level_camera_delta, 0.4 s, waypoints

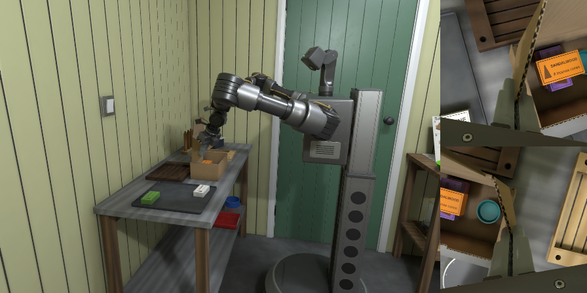R -34 334 1540, -28 96 -4, -25 -3 97, 2. L -88 367 1288, -38 87 30, 67 3 75, 2. Base. Camera 522, 0 25 97, 100 0 0

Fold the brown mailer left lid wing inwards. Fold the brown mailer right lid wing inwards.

R505502481498535504499 L515502518504465502498 B500500500
